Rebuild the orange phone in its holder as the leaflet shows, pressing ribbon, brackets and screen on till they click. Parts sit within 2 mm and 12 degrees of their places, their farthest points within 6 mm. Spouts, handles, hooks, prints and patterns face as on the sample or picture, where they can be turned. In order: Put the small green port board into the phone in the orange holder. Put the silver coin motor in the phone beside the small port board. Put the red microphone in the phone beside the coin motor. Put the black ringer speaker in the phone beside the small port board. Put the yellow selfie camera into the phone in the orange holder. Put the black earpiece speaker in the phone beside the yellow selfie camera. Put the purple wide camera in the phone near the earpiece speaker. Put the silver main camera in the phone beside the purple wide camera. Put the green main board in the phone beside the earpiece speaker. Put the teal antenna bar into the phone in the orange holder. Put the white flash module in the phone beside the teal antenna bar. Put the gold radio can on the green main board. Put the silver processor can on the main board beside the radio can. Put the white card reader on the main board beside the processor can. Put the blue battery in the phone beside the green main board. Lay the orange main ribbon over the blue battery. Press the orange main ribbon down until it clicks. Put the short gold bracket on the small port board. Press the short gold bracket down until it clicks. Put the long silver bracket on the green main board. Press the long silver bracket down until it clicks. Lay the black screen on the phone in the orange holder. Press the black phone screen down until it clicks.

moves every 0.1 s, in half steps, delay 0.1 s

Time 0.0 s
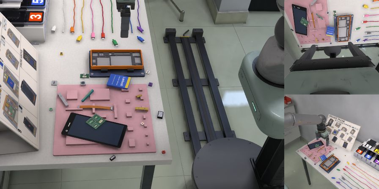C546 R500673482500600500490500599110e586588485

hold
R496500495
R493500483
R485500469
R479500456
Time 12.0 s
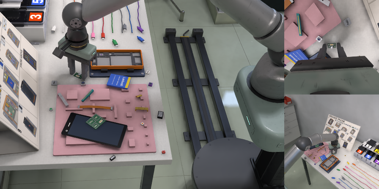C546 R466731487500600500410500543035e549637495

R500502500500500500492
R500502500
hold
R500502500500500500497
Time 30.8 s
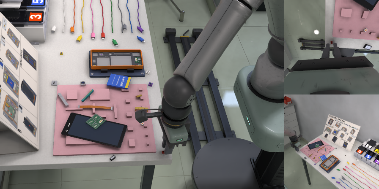C546 R535728414500600500474500597013e584610461

R499510502500504500500
R499510502
R500508500
R500508500
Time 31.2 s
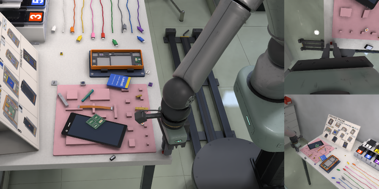C546 R535730415500600500476500597013e583610461

R500506500
hold
hold
R500500500500500500495
hold
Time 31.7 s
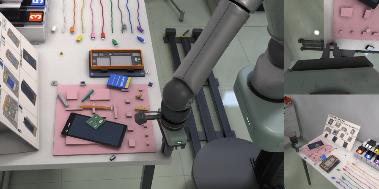C546 R535731415500600500476500597013e583611460

hold
R500500500500500500497
hold
hold
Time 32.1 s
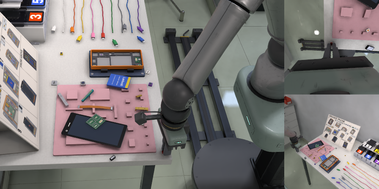C546 R535731415500600500476500597006e583611460

R500500500500500500509
hold
hold
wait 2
R500486500
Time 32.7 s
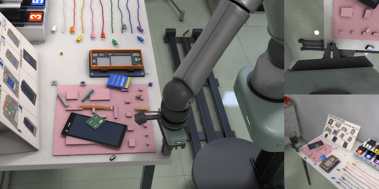C546 R535731415500600500476500597007e583611460

R499470504499496498500
R496454516499484498500
R491448532499474498500
R486458552499466496500
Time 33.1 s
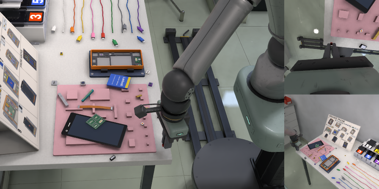C546 R534724417501600500468500595007e585609464

R479478571500464494500
R478492580501464496500
R478498580499462496500
R478500580499462496500
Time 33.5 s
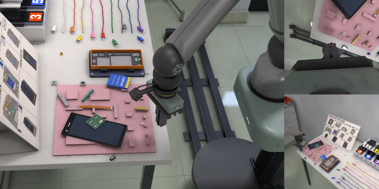C546 R530719433504600500443502582007e587606473

R478502580499462496500
R478500580499462496500
R478500580499462496500
R478500580498464494500
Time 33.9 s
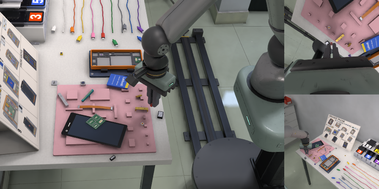C546 R525719451507600500422505562007e585605481

R478500582498464494500
R478500582497462497500
R478500580497462497500
R478500580497462497500
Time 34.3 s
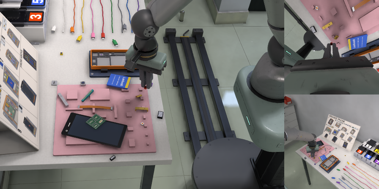C546 R520719469510599500408510537007e583606488

R478502580496462495500
R478504580496464495500
R477510578497464497500
R481512568497466497500
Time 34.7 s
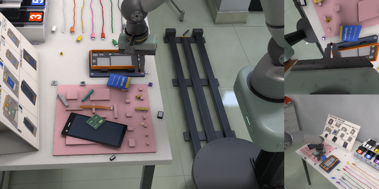C546 R515720487514599501401514509007e580608496

R484512559497472497500
R488512543498482499500
R493508527500492500500
R497504511
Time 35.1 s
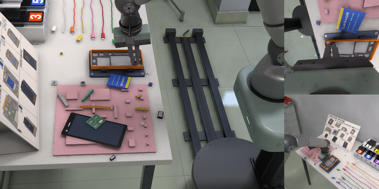C546 R511722498515599501402516491007e576611503

R499502502500500500500
hold
hold
R500504500
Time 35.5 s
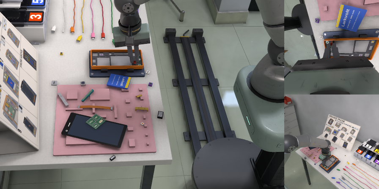C546 R511723499515599501402516491007e575612503

R500508500500498500500
R500510500
R499510498
R500510500
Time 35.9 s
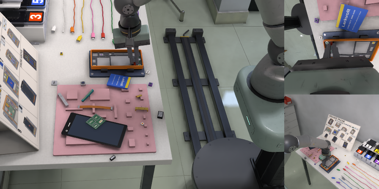C546 R511724499516599502402516490007e575612504

R500510500
R500508500
R500506500
hold
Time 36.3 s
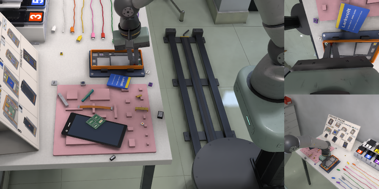C546 R511726499515599502402516490007e574613504

hold
R500500500500500500510
R500500500500500500506
hold
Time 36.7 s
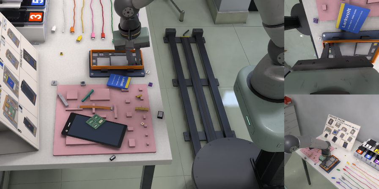C546 R511726499516599501402516490017e574613504

hold
hold
hold
R499488498
R499474496500498500500
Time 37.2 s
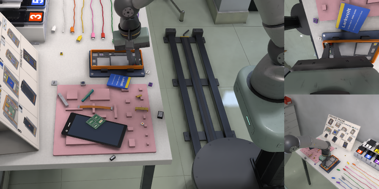C546 R511726499516599502402516490013e574613504

R504468480498486501500
R514470462495474504518
R521480452495466504500
R523490449495464504500
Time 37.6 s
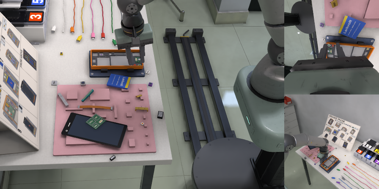C546 R513720493513599501404513476031e578610502

R521498446495464504500
R523498445495464504500
R523500445495462504500
R521500446495462504500
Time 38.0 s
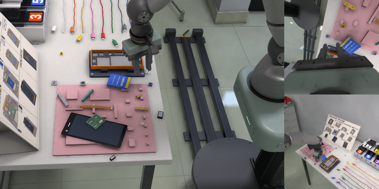C546 R518719481510599501414510449031e582607499

R521500446497464503500
R522500448497464505500
R524500447497464505500
R523500445497464503500
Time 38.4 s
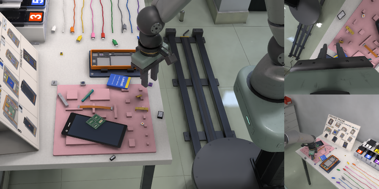C546 R523719469507600501432505427031e585605496

R521500446497462503500
R522502448497462503500
R521506446497464505500
R520514448497464505500
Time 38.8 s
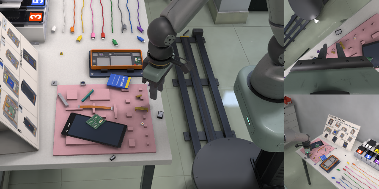C546 R528719457504600501456502410031e587604493

R519526457497464505500
R513536467499466502500
R509534481501476502500
R504524493499488502500
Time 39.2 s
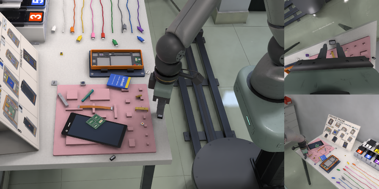C546 R532725448501600500481500402031e584606491

R502512499498496501500
hold
hold
R500500500
hold
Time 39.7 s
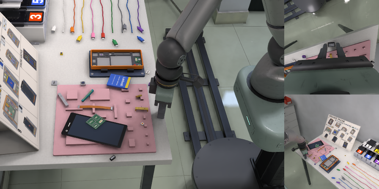C546 R532728448500600500484500401031e582607491

hold
R498506501
R498510501
R500510500
R502510501
R500508500
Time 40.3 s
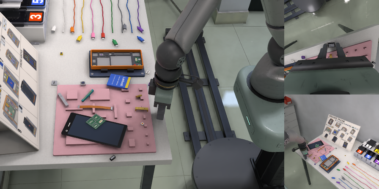C546 R532729448500600500484500401031e581607491

R500506500
R500502500
hold
R500500500500500500492
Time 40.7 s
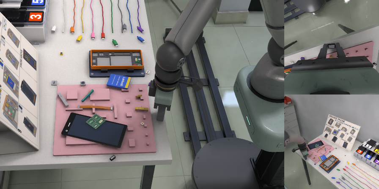C546 R532731448500600500484500401031e580608491

R500500500
hold
hold
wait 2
R500486500500502500500
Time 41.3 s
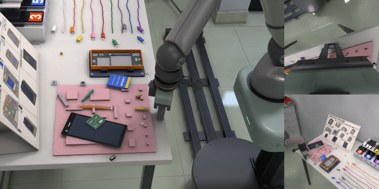C546 R532731448500600500484500401024e580608491

R499470502502506499500
R495454512501518498500
R493448525500528494500
R488458543502534493500
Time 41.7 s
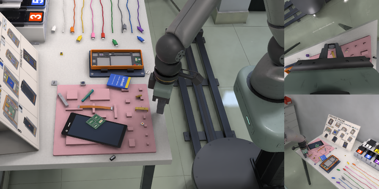C546 R531723450502600500474501403024e584606491

R482474558502538493500
R479488564502538493500
R480496566504536493500
R480500566504536493500
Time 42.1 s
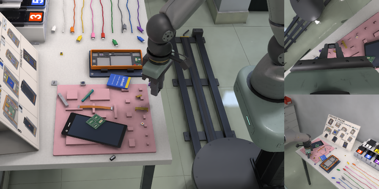C546 R528718463507600501449504414024e588604494

R478502567504538493500
R481502568506536492500
R478500567506536492500
R478500567507536494500
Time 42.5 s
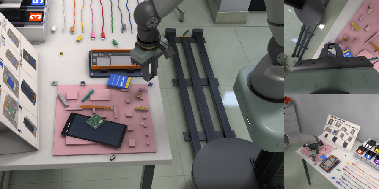C546 R523718478514599501427511433024e585606498

R480502566507536494500
R480500566508536493500
R480500566508536493500
R480504566508536493500
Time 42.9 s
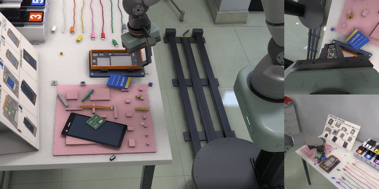C546 R518718493519598502412518456024e581608502

R480506566508536493500
R481512562508534493500
R483514555509530495500
R487512541507520496500
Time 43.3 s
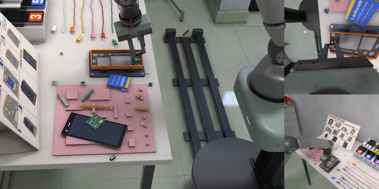C546 R514720507525597502405524483024e576612506

R493510525504510499500
R495506512
R499502504
R500500500500500500500
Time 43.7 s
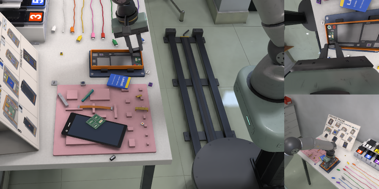C546 R512722512526597502404526490024e573615508

hold
R500502500
R500508500
R500514500
R500514500
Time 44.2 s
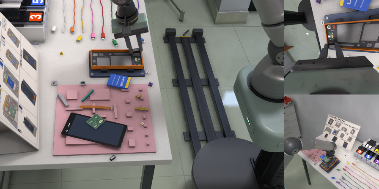C546 R512723512526597502404526491024e572615508

R500510500
R500506500
R500506500
hold
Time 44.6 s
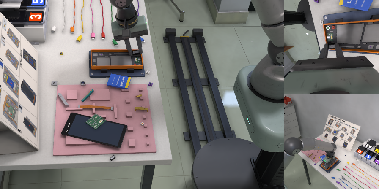C546 R512725512526597502404526491024e571616508

hold
R500500500500500500504
hold
R498502499
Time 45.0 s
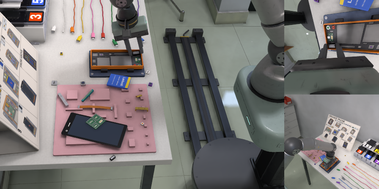C546 R512725512526597503404526491028e571616508

hold
hold
R496490499
R489478499
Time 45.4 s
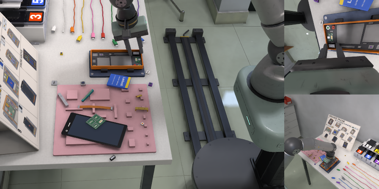C546 R512725512526597503404526491028e571616508

R473470500499500502500
R450470500499500504488
R427482501500500508500
R411494501499500511500
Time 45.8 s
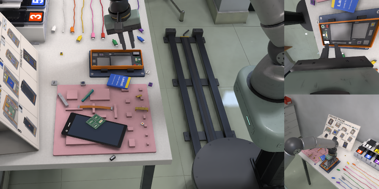C546 R504719512523597502403523490016e570617508

R402498502499500511500
R400500500499500511500
R400500500500500513500
R400502500500500513500
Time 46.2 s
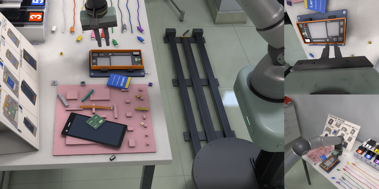C546 R482718512515599501402515490016e559627509

R399502499500500513500
R401502498499500511500
R408510500499500511500
R417522502499500511500
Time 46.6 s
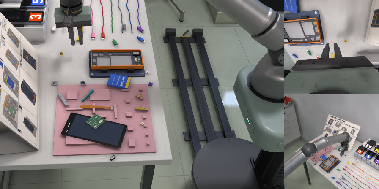C546 R460719512507600501401507490016e547643507

R442534501499500511500
R465540500500500508500
R484532501
R494526500499500502500
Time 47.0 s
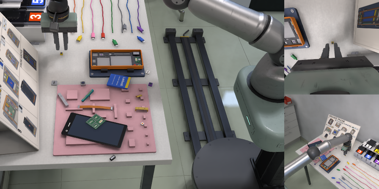C546 R449726512501600500400501490016e539659505

R498512501
R500502500501500502500
hold
hold
